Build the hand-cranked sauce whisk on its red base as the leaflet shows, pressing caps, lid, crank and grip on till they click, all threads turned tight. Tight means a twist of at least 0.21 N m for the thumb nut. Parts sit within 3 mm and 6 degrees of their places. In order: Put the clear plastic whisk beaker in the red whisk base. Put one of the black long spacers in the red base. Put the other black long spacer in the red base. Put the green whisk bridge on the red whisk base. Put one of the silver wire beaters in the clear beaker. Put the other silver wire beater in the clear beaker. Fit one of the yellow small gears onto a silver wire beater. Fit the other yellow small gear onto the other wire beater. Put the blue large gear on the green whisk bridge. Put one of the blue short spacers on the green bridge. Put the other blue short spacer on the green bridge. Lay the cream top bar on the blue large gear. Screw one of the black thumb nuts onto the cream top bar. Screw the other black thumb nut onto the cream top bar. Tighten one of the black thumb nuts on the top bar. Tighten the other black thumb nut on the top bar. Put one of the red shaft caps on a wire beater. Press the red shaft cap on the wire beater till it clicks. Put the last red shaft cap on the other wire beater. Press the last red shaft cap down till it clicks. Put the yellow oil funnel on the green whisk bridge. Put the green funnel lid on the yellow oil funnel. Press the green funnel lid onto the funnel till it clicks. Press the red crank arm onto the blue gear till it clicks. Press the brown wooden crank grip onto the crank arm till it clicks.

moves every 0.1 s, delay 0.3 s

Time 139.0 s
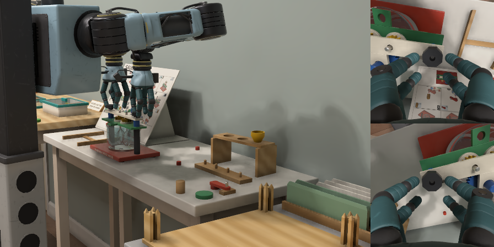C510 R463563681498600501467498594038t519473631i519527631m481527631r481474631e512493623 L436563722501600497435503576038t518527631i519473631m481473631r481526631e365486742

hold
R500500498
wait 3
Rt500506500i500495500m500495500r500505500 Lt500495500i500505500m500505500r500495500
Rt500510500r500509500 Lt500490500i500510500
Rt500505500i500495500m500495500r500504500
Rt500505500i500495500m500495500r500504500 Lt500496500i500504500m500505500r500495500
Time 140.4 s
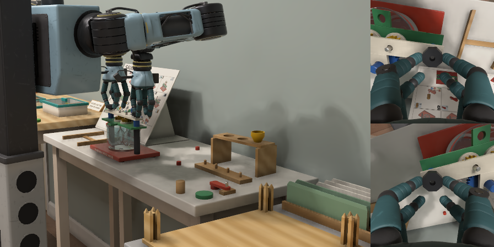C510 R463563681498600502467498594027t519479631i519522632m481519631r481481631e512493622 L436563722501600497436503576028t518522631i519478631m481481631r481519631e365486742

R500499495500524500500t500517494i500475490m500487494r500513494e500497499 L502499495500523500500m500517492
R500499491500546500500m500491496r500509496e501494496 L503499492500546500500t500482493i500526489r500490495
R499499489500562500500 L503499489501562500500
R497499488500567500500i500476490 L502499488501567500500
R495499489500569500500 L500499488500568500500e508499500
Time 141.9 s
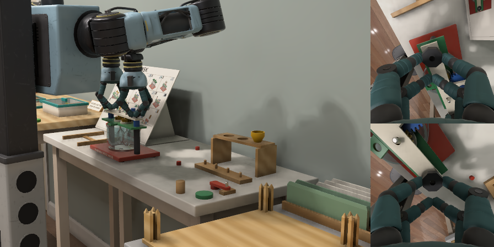C510 R456563675502600500594498466023t518481631i519520631m481506626r481495626e510489626 L433563714498600500600502503023t518520631i519480631m481494626r481506626e366488743

R496499508500569500500 L492499506500569500500e487501499
R498499509501569500500 L494498508500568500500e486503499
R500499509500569499500 L496498509500568500500e488503499
R503499508500569499500 L499498510500568500500e491503499
R505499507500570500500 L501498510500569500500e492502500
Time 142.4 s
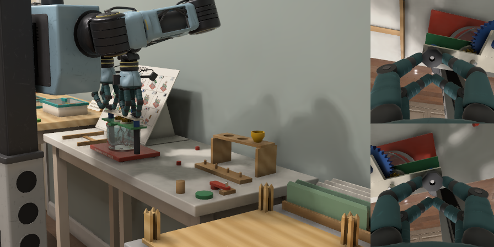C510 R454563678501600498516498401023t518481631i519520631m481506626r481495626e507488630 L428563716499600502552502414023t518520631i519480631m481494626r481506626e360488742

R507498506501570500500 L503498509500569499500e497502499
R508498505500569500500 L505498508500569499500e498502500
R509499503500569500500 L507498507500568499500e502500500
R510499501500569500500 L509498505500568500500
R510498498500569500500 L510498503500568500500
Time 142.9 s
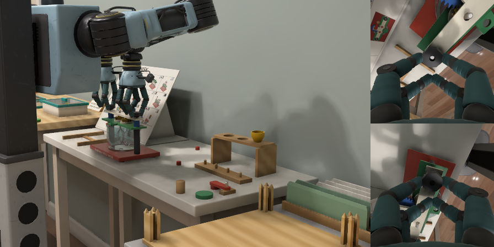C510 R455563683499600498429498430023t518481631i519520631m481506626r481495626e506487630 L428563721501600501460502408023t518520631i519480631m481494626r481506626e357489742

R510498496500565500500 L510498501500565500500
R507498496500546500500 L507498500500545500500
R503498497 L504498499500523500500
R500498498500507500500
hold
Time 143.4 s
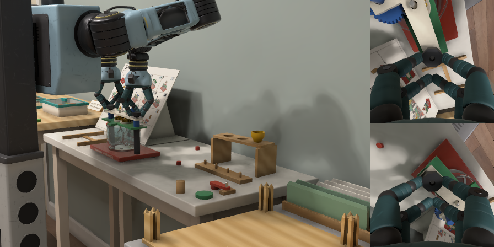C510 R460563683498600500406498535023t518481631i519520631m481506626r481495626e508484627 L432563724502600499400502496023t518520631i519480631m481494626r481506626e359490743

hold
Rt500513496i500481493m500493497r500507497 Lt500487496i500521492m500507497r500493497
Rt500504499i500493498m500498499r500502499 Lt500496499i500507498m500502499r500498499
Rt500499500i500501500m500501500r500499500 Lt500501500i500499500m500499500r500501500
R500499499t500497500i500503500m500503500r500497500 Lt500503500i500497500m500497500r500503500
R500499499t500496500i500505500m500505500r500495500 Lt500504499i500495499m500495500r500505500
Rt500493500i500508500m500513503r500486503 Lt500507500i500493500m500486503r500514503
Ri500504500m500515504r500484504 Lt500505500i500495500m500485504r500515504
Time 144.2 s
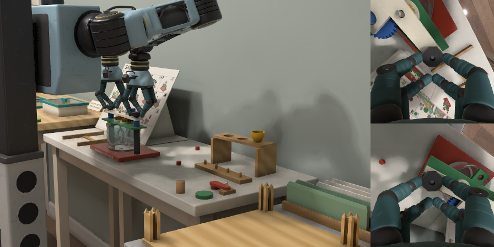C510 R460563683498600500411498546028t518478631i519522631m481508627r481493626e508484627 L433563724502600499400502508028t518522631i519478631m481492626r481508626e360490743

Rt500498500m500513504r500486504 Lt500502500m500486504r500514504
Rm500509502r500491502
Rr500495501 Lm500495501r500505501
R499499499500496500500r500497501 L499499498500496500500m500497501r500503501
R496499500500477500500m500502500 L496499498500477500500e498496499
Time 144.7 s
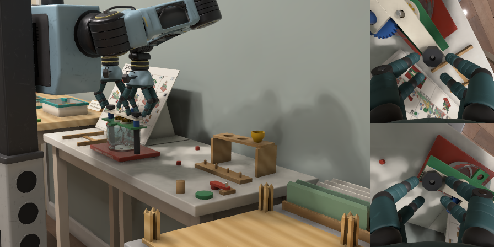C510 R460563683497600500411498546039t518472631i519528631m481524631r481476630e508484627 L433563724502600499400502508039t518528631i519473631m481476630r481524630e360490743

R492500500500454500500 L492499497500454500500
R490500500500438500500r500499500 L490500496501438500500r500501500
R489500498500433500500 L490500494501433500500
R489499496500432500500 L491500492500432500500
R490499494501431500500e498503504 L493499490500431500500e497498500
